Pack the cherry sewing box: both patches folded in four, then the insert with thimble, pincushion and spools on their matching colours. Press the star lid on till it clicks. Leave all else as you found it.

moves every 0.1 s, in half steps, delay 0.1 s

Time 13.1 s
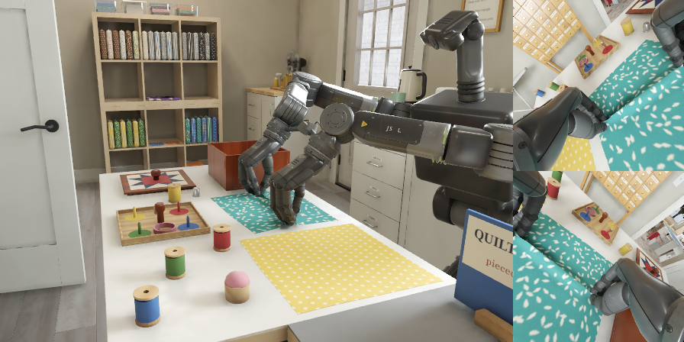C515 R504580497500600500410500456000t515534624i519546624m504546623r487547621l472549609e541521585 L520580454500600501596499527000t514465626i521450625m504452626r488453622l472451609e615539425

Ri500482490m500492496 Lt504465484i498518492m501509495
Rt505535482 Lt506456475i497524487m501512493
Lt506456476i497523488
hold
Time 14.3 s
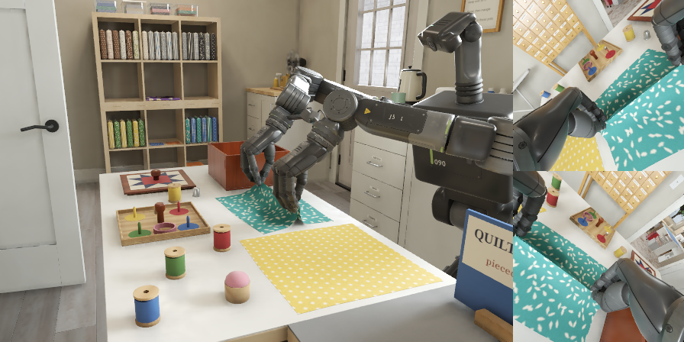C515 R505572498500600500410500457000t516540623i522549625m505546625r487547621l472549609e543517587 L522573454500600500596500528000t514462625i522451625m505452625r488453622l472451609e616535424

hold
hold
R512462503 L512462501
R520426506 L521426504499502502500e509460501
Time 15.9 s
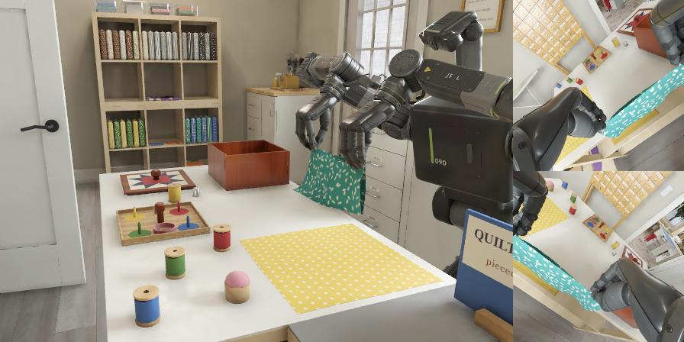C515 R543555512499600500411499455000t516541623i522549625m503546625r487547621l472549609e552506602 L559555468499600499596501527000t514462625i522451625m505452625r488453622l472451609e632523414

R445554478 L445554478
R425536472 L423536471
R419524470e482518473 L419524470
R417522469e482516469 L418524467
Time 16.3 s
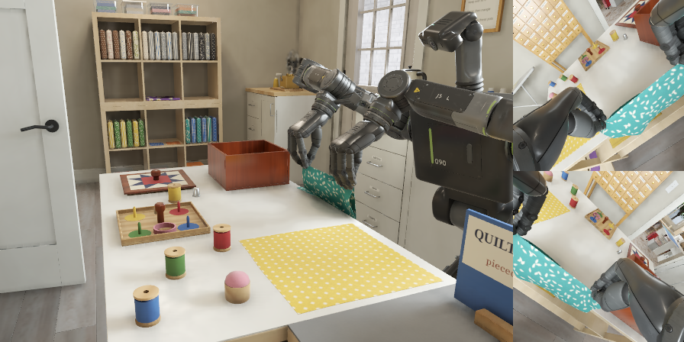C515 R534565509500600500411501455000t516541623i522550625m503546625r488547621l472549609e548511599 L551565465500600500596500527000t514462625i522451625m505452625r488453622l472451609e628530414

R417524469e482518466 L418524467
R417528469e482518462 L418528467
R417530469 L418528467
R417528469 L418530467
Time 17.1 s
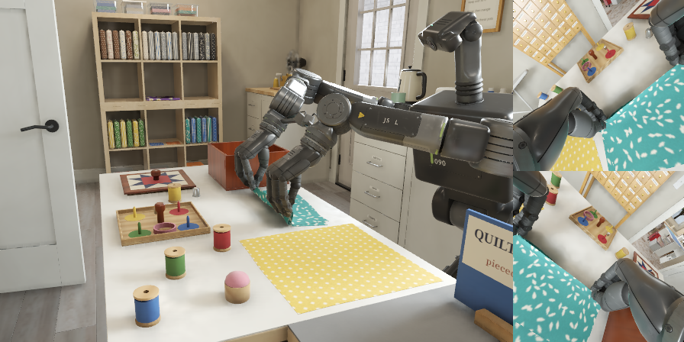C515 R500576496501600501411501455000t516541623i522550625m503546625r488547621l472549609e542519584 L517575452501600500596499527000t514462625i522451625m505452625r488453622l472451609e613536427

R473502489 L474504488
hold
hold
hold
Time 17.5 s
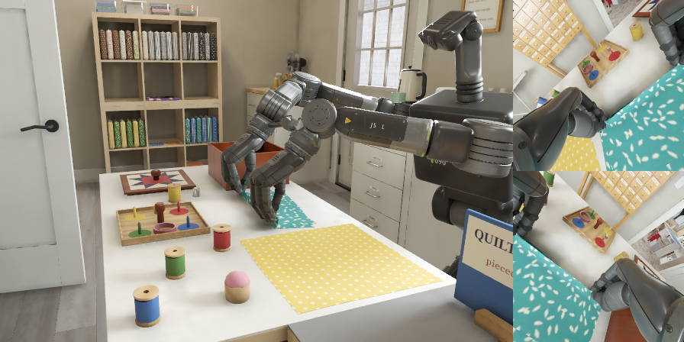C515 R493577493501600500411501455000t516541623i522550625m503546625r488547621l472549609e541520580 L510577450500600500596500527000t514462625i522451625m505452625r488453622l472451609e609537432

hold
R500498500t503528486i497482491m501495496r500504501l499503501 L501498498t505464482i497517492m500507496r499496500l499497501
R500494500t501506497i499503500m500510500r500511501l498513502 L499494497t503488494i499495501m499491500r499486502l497487502
R500492500t499482502i500521500m499529503r499526501l499525501 L499490497t501513499i500481501m500477500r499476502l499476501
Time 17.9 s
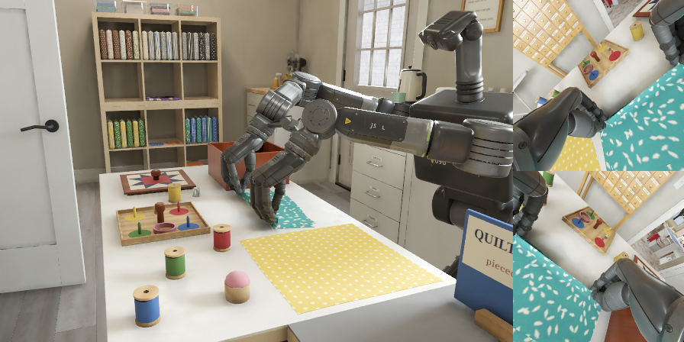C515 R493577493500600500411500455000t516541623i522551626m503547624r487549622l471551610e541521580 L510577450500600500596500527000t514462625i522450625m504451625r487451622l471449609e609537432

R501486498t499474502i500524500m500528501r500526500l501523500 L502484497t501523500i500474500m500472501r500478500l501475500
R502466497t499474502i499522499m501520500l502514499 L506462494t500528501i499479499m501480500r501487498
R507446490499500502500t500488500i499511499r501508499l502508498 L513438484t500514500i499488499r501492498l502492499
R523444465l501505499 L528442458t500504500m500498499r501494499
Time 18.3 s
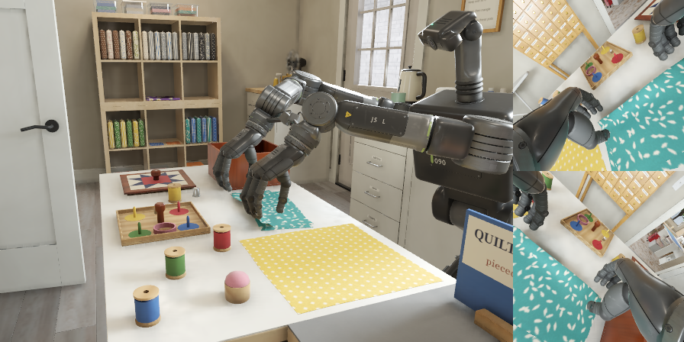C515 R492573493500600500411500455044t515517625i521576626m504576626r487576622l472576610e541520579 L510572448500600500596500527044t515483624i521424626m504423626r487427622l472422610e609536433

R540458436e507474442 L544466431i500499500
R552478415e508480423 L552486412
R557488408i500499500 L555492410
R558498409 L556498412
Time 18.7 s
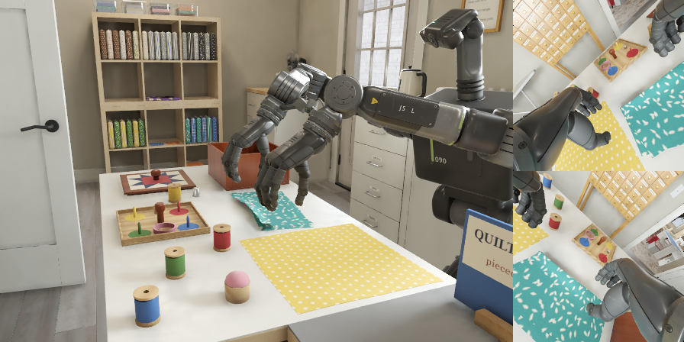C515 R502565476500600500411500455047t515516624i521578625m504578626r488578622l472580609e544514565 L520565431500600500596500527047t515484625i521422626m504422625r488422622l472420609e620533421

R555494410500502500500e518494411 L554494411
R555494410e526492407 L554494411e552504455
R558492409e531498407 L557494411e551502460
R557494411e533506407 L554492411e547504466
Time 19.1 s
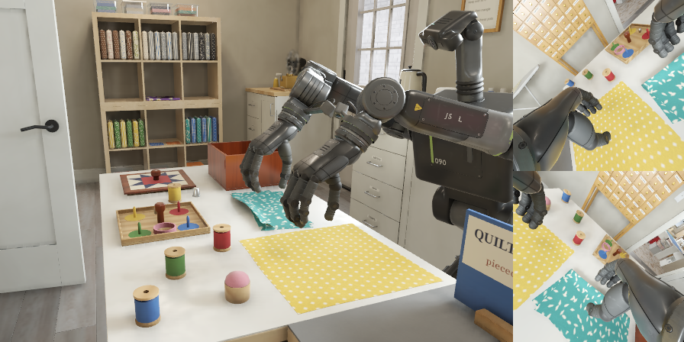C515 R514565457500600500410500456047t515516624i521577625m504578626r488578622l472580609e549513547 L532565412500600500596500527047t515484625i521422626m504422625r488422622l472420609e632535411

R557494411e541512407 L553492413e543506471
R553496413 L552496415
R550496418e542532412 L549496422
R537504445e527536438 L534504448
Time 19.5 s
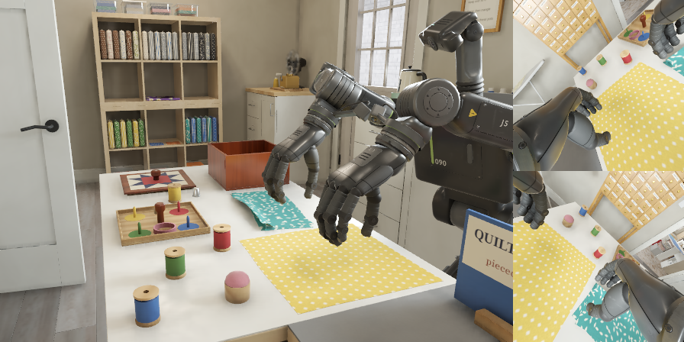C515 R524564440500600500410500456047t515516624i521577625m504578626r488578622l472580609e555514533 L541564395500600500596500527047t515484625i521422626m504422625r488422622l472420609e640536406

R519512474e512528467 L517508475
Re502518487 L505508496499498497500
R499500502
L501496503
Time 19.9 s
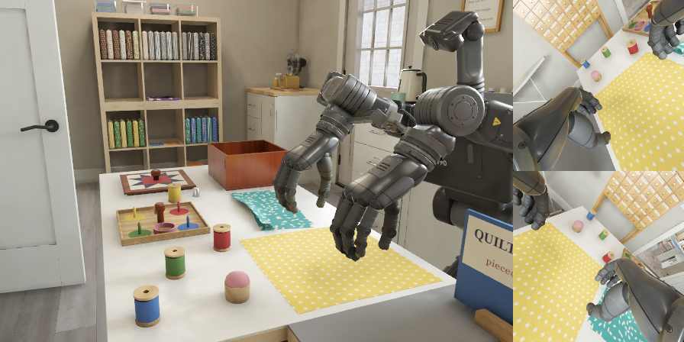C515 R528566434500600500410500456047t515516624i521577625m504578626r488578622l472580609e559520525 L545566390501600500596499527047t515484625i521422626m504422625r488422622l472420609e644537404

R503498502
hold
hold
hold
hold
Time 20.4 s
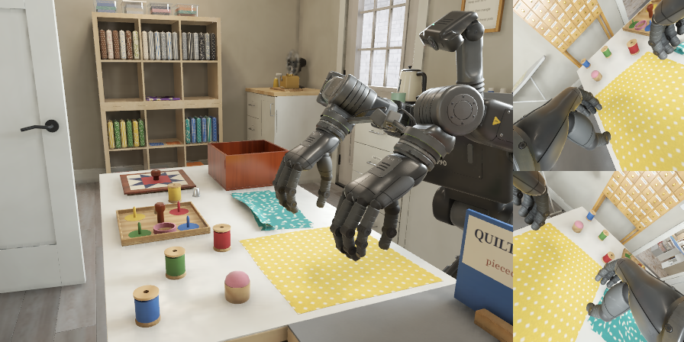C515 R528566434500600500410500456047t515516624i521577625m504578626r488578622l472580609e559520525 L545566390501600500596499528047t515484625i521422626m504422625r488422622l472420609e644537404

R499498504 L501496506
R498498506 L500496507
R498498506
hold
hold
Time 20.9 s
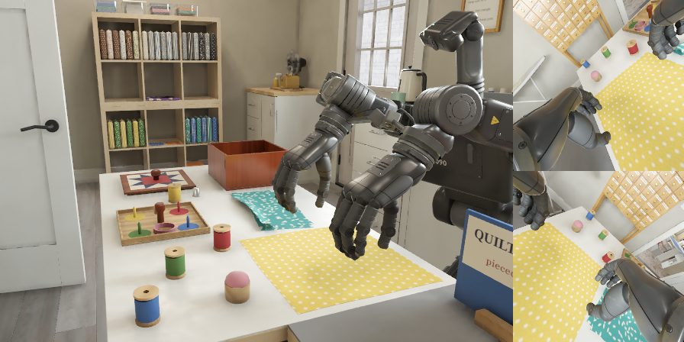C515 R528566434500600500410500456047t515516624i521577625m504578626r488578622l472580609e558520525 L545566390501600500596499528047t515484625i521422626m504422625r488422622l472420609e644537404

R503528502501502498500e495530497 L502528504
R505558503e486552496 L502558504499502502500
R503566502e483562496 L502566501
R502550501e489552495 L500552500
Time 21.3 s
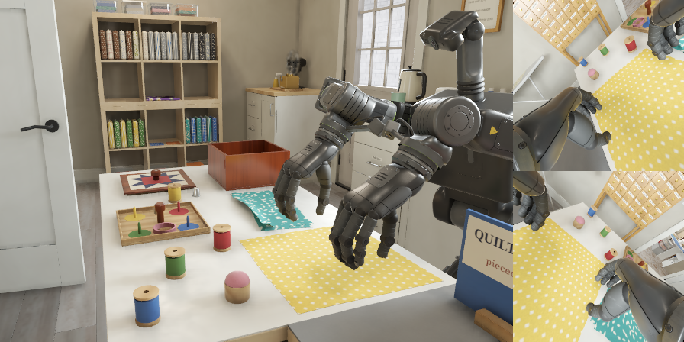C515 R528574435501600501410501457047t515516624i521577625m504578626r488578622l472580609e556528525 L545574391500600500596500527047t515484625i521422626m504422625r488422622l472420609e645541403

R502532504e494536498 L501532503
R504518505498500499500e497526498 L502518504500500500500
R502508504e499520494 L502510504
Rm500499500e502512494
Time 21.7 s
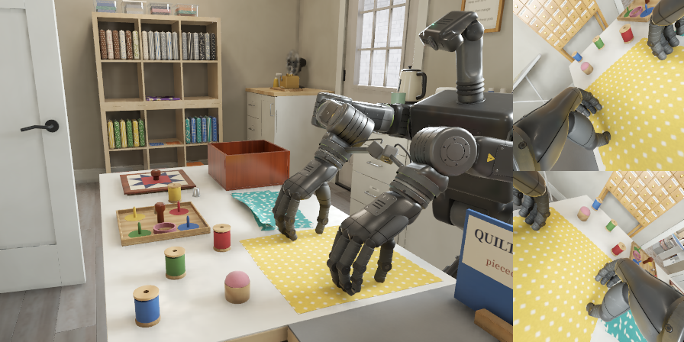C515 R528580434500600500410500457047t515516624i521577625m504578625r488578622l472580609e555532525 L544580390500600500596500527047t515484625i521422626m504422625r488422622l472420609e646543403

hold
Li500501500
R501506503t500501500
hold
Rt500503500i500498500m500497500r500497500l500498500 Lt500497500i500504500m500502501r500503500l500502500
Rt500505500i500496500m500496500r500495500l500496500 Lt500495500i500506500m500504500r500505500l500504500
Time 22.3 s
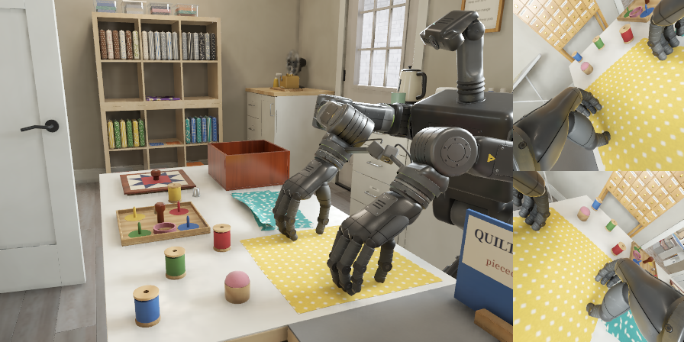C515 R528580434500600500410500457046t515516624i521576625m504577625r488577622l472579609e555533525 L544580390500600500596500527046t515484624i521423626m504422625r488422622l472421609e645543403

Rr500495500 Lm500505500r500505500
Rt500505500i500496500m500496500r500495500l500496500 Lt500495500i500506500m500505500r500505500l500504500
Rt500505500i500496500m500496500r500495500l500496500 Lt500495500i500506500m500505500r500505500l500504500
Rm500496501r500495500l500496500 Li500506500m500505500r500505500l500504500
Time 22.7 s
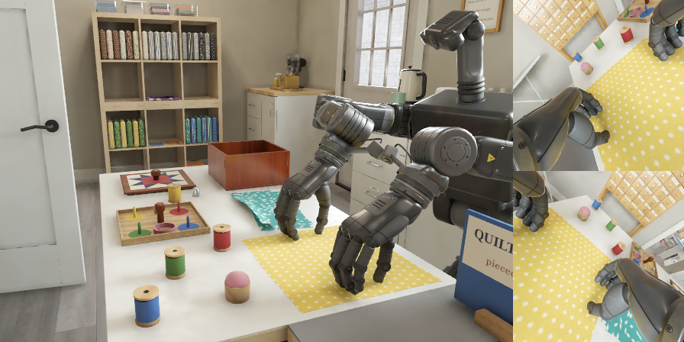C515 R528580434501600500410501457039t515519624i521573625m504573625r488571622l472575609e555533525 L544580391500600500596500527038t514481625i521428626m504428625r488428622l472425609e645543403

Rt500505500i500496501m500496501r500495500l500495500 Lt501495500i500507500m500505500r500505500l500505500
Rt500505500i500496501m500496501r500495500l500495500 Lt501494500i500507500m500505500r500505500l500505500
Rt500505500i500495500m500495500r500495500l500495500 Li500507500m500505500r500505500l500505500
Rt500505500i500493500m500495500r500495500l500495500 Lt500494500i500507500m500505500r500505500l500506500
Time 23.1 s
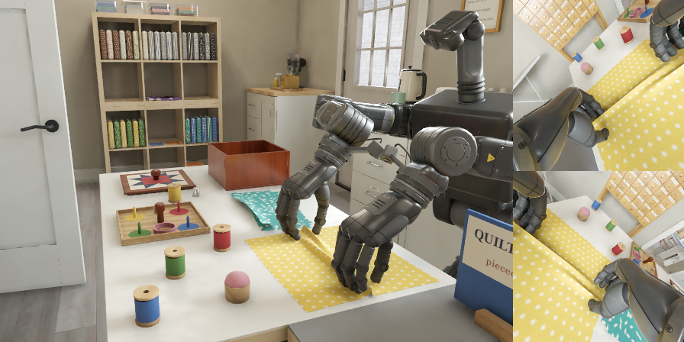C515 R528580434500600500410500457029t515524625i521568626m504568626r488564622l472568609e555533525 L544580391499600500596501527026t515476625i521436626m504435625r488436622l472432609e645543403

Rt500505500i500493500m500494500r500495500l500494500 Lt500493499i500507499m500505500r500505500l500506500
Rt500506500i500494500m500495500r500495500l501494500 Lt500493499i500508499m500505500r500505500l500506500
Rt500506500i500493500m500494500r500495500l501494500 Lt500494500i500507500m500505500r500505500l500506500
Rt500505500i500493500m500494500r500495500l500494500 Li500505500m500505500r500505500l500506500
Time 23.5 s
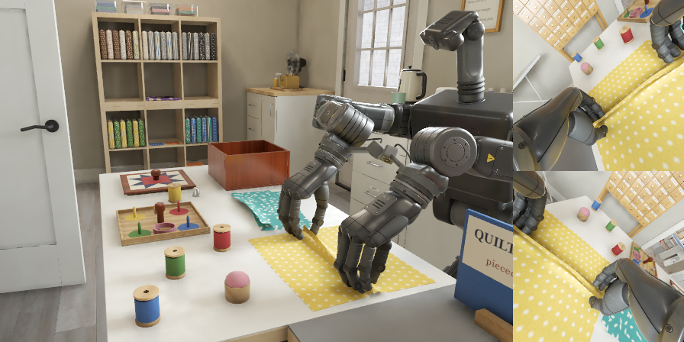C515 R528580434500600499410500457018t515529625i521562626m504562626r488559622l472562610e555533525 L544580391499600500596500527013t515470624i521443626m504441625r488441622l472439610e645544403

Rt500506500i500493500m500494500r500495500l500494500 Lt500496500i500506500m500505500r500505500l501506500
Rt500506499i500492499m500494499r500495500l500494500 L504508501t500494500i500507499m500505500r500505500l501506500
Rt500506500i500492499m500494500r500495500l500494500 Lt500494500i500507498m500505500r500505500l500506500
Rt500505500i500493499m500495500r500495500l500494500 Lt500494500m500505500r500505500l500505500
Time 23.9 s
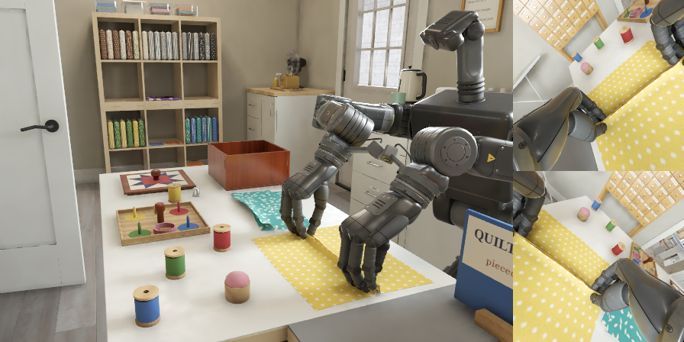C515 R528580434500600500410500457003t515536624i521553626m504554625r488552622l472554610e555533525 L545580391500600500596500527003t515466625i521449626m504447625r488447622l472447610e645543403

Rt500505500i500494499m500495500r500495500 Lt500493500m500505500r500505500
Rt500503499m500494499 Lt501490497i499506498m500502499
Rt501512496i499493497m500497498 Lt503474490i498515494m500506497
Rt503527489i498486494m500493496 Lt505461480i496523489m501510494
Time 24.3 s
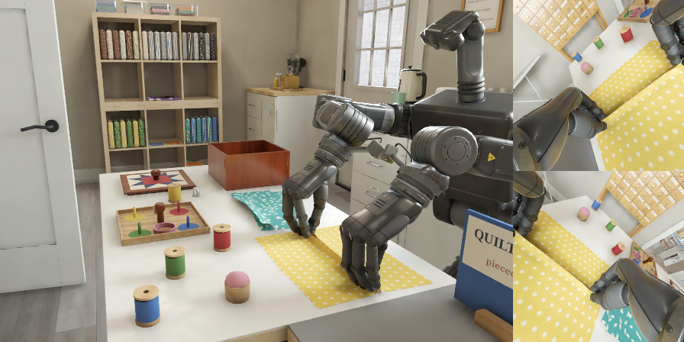C515 R528580434501600500410500457000t515536626i521549625m504550626r488547622l472549610e555533525 L545580391500600500596500527000t515463625i522449626m504450626r488453622l472451610e645543403

Rt505540480i497480490m501490494 Lt505459478i495524488m501512494
Rt506543477i498478489m501489494 Lm501510494
Lt505460478
hold
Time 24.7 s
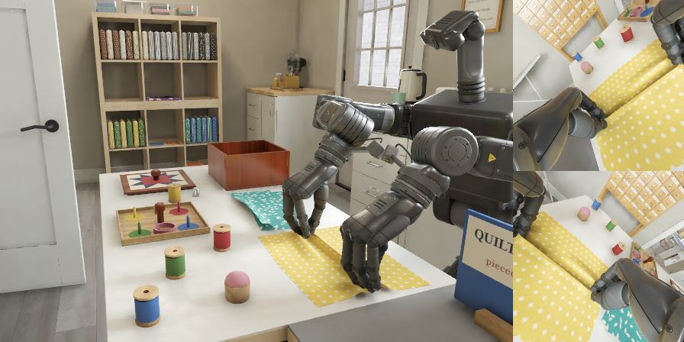C515 R528580434501600500410501457000t515538625i522550625m503549625r488547622l472549610e555533525 L545580390500600500596500527000t517462625i522449626m508451625r488453622l472451610e646543403

R501504503t506542477 L501504503i496525487
R504490505i496477488m503491495 L502488504
R506472506 L507470504
R508456506 L510454507
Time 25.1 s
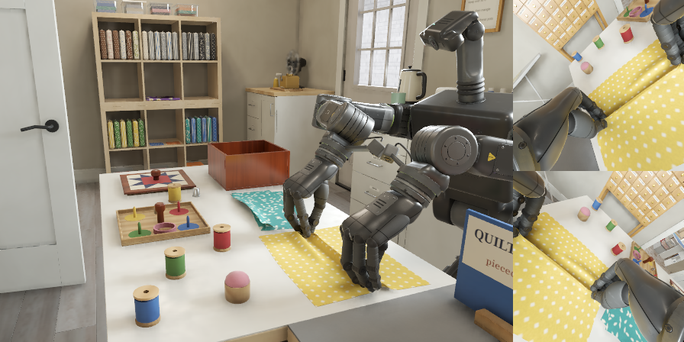C515 R529579435501600500410501457000t515540625i522551626m504548625r488547622l472549610e555533525 L545579390500600500596500527000t517461625i522448626m508451625r488453622l472451610e646543403

R512450508m501489494 L512452508
R510468507 L508468506
hold
Rt506539478m503490495
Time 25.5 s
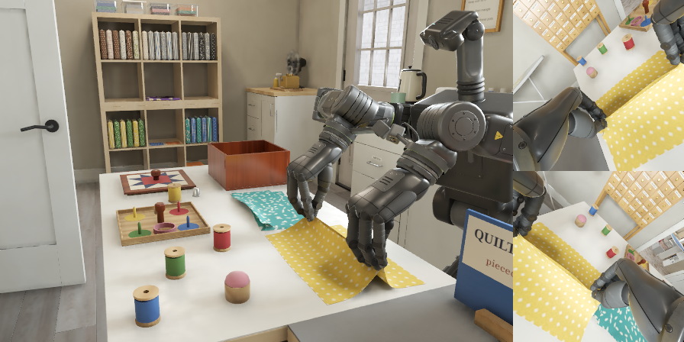C515 R530571435501600500410501457000t514542624i522552626m502548624r488546622l472549610e555529526 L547571391500600500596500527000t517461625i522448626m508451625r488453622l472451610e647540403

hold
hold
L502496504
L503496502
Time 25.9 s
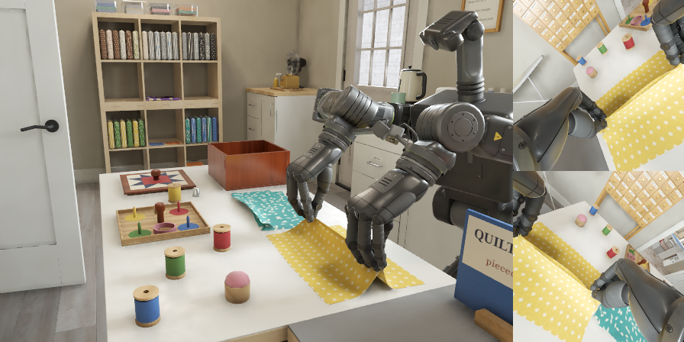C515 R530572435501600500410501457000t515542624i523552626m503548625r488547622l472549610e555529526 L546572391500600500596500527000t517461625i522448626m508451625r488453622l472451610e647540403

hold
hold
hold
R510462507 L512462508
R519426511 L521424512
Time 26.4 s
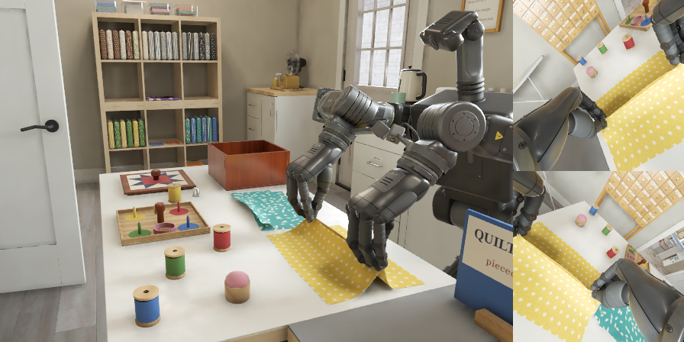C515 R530572435501600500410501457000t515542624i523552626m503548625r488547622l472549610e555529526 L547572391500600500596500527000t517461625i522448626m508451625r488453622l472451610e647540403

R527406513501500503500e516450501 L529404514499498502500
R533416515e516452501 L532416517e512462501
R549436521 L549436521e529474493
R566462527500498500500 L568460528e550488486
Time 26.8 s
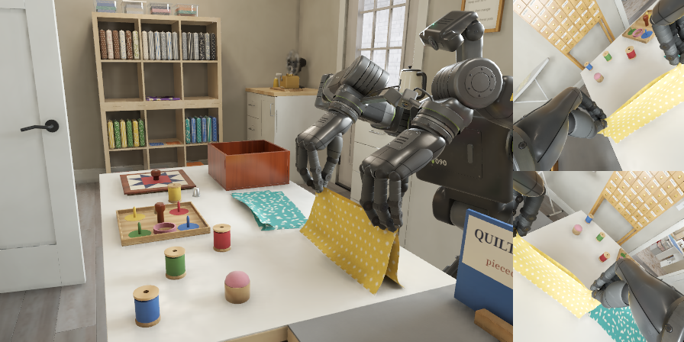C515 R535555437500600500410500457000t515542624i523552626m503548625r488547622l472549610e557519527 L552555393499600500596501528000t517461625i522448626m508451625r488453622l472451610e650533402

R580484532 L580484534e565504481
R586496533 L585496535e572508483
R585504535 L588506534501500498500e577512486
R585508535 L585508535e576510491
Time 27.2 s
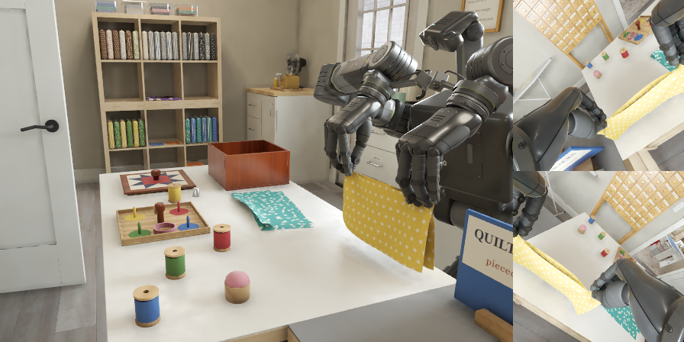C515 R551551443500600500410500456000t515542624i523552626m503548625r488547622l472549610e556515531 L568550399499600499596501528000t517461625i522448626m508451625r488453622l472451610e664532399

R580522534 L580520534
R566536527 L568536528
R524552511 L526552512
R478558493 L479560496
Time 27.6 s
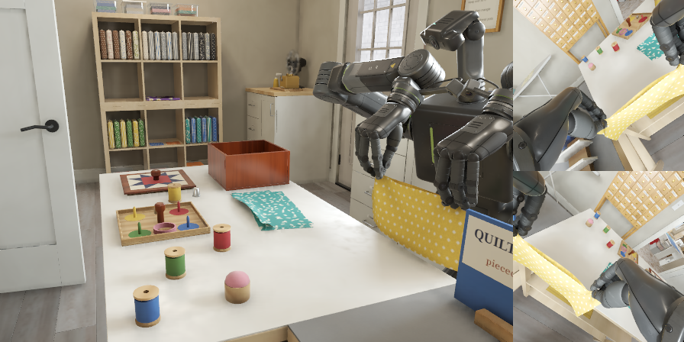C515 R567555450499600500410499456000t515542624i523552626m503548625r488547622l472549610e556514532 L584555406499600499596501528000t517461625i522448626m508451625r488453622l472451610e680536397

R440548482 L441550480
R423530475 L424532473
R418522472e496520495 L418520472
R418522472 L418520472e425500508
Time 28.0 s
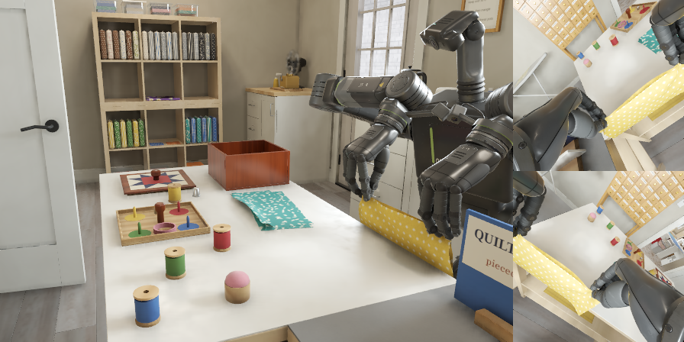C515 R558565446500600501410501456000t515542624i523552626m503548625r488547622l472549610e553521532 L575565402500600500596500528000t517461625i522448626m508451625r488453622l472451610e673539397

R418520472 L419520470
R418522472 L419522470
R418526472 L418526472
R420526473 L420526473
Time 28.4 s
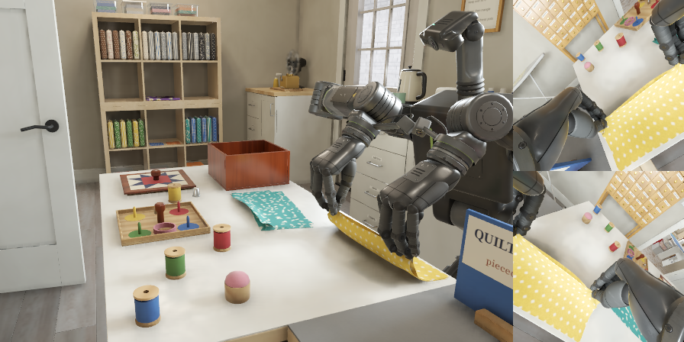C515 R540570439501600501410501456000t515542624i523552626m503548625r488547622l472549610e553526529 L557570395501600501596499528000t517461625i522448626m508451625r488453622l472451610e657540399

R426524474 L424522473
R432520476 L432518476
R442512478 L442512478
R455506484 L453504483
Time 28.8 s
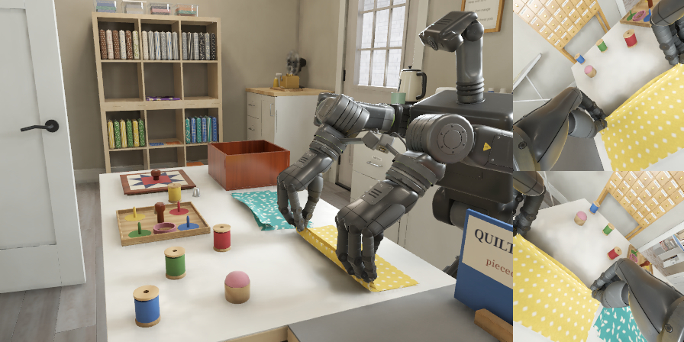C515 R524576433501600501410501456000t515542624i523552626m503548625r488547622l472549610e557532523 L541576389501600501596499528000t517461625i522448626m508451625r488453622l472451610e641542405

R476500493 L474500492
R493498500
hold
hold
